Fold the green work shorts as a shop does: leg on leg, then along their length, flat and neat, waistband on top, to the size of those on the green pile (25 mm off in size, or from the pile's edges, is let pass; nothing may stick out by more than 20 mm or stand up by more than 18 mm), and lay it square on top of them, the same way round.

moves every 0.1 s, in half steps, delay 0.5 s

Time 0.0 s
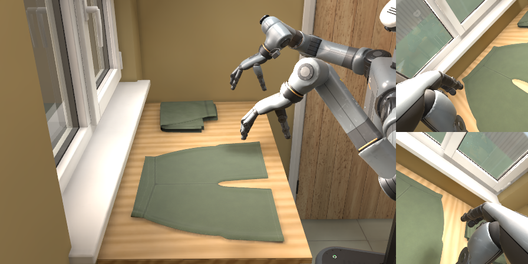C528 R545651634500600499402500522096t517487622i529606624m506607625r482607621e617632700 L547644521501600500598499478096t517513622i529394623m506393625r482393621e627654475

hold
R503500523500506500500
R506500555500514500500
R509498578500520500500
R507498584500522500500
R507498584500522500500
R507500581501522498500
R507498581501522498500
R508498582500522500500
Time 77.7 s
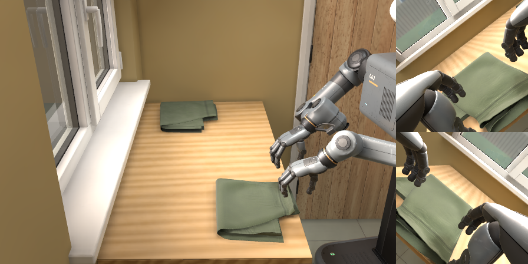C528 R576698571493599492401492486060t517508624i527585625m506585624r484585621e612693660 L576698529492599507599509494060t517492624i527415624m506415624r484415621e685652482

L509528515
L511526513499498497500
L512526512500498496500
L511522509500498496500
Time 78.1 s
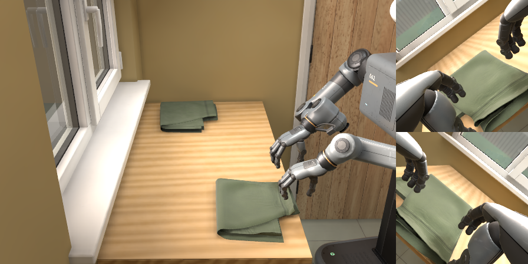C528 R576698571493599492401492486060t517508624i527585625m506585624r484585621e612693660 L577703532494600507600507495060t517492624i527415624m506415624r484415621e684656483

L510520506499498497500
L514518504499496497500
L517516503500496496500
L517514503500496496500
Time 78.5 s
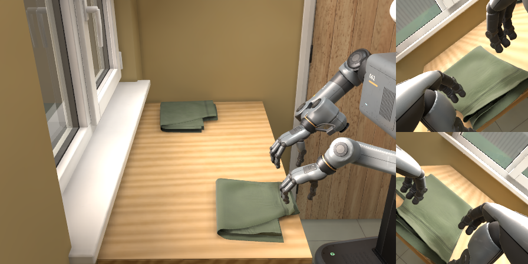C528 R576698571493599492401492486060t517508624i527585625m506585624r484585621e612693660 L579709535496600507600505496060t517492624i527415624m506415624r484415621e684660484

L516512505
L514512504501498498500
L513514501
L510516499
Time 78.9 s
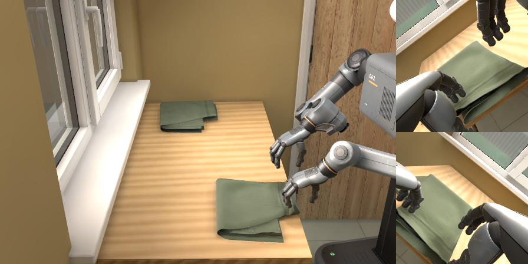C528 R576698571493599492401492486060t517508624i527585625m506585624r484585621e612693660 L582713536498600507600502498060t517492624i527415624m506415624r484415621e685662485

L507518500
L506518501
L506516501
L504510500
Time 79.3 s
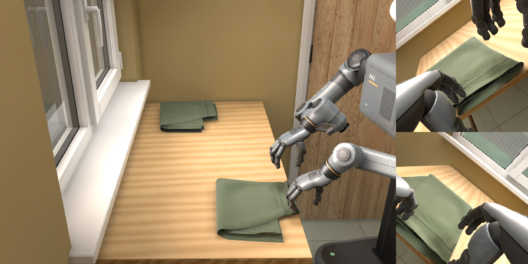C528 R576698571493599492401492486060t517508624i527585625m506585624r484585621e612693660 L585716537500600507600500500060t517492624i527415624m506415624r484415621e687663485

hold
hold
hold
hold
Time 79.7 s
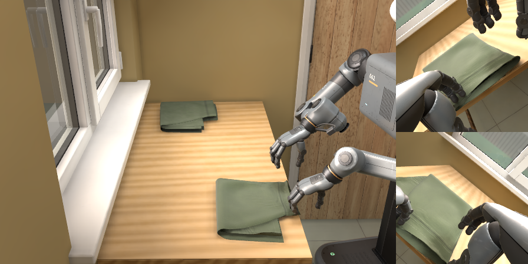C528 R576698571493599492401492486060t517508624i527585625m506585624r484585621e612693660 L587720537500600507600500500060t517492624i527415625m506415624r484415621e688664486

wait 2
Li500501501m500502501
hold
Lr500501500
Li500501500
hold
L502504501
L502492501i500500499
L500478500500500500500m500502500
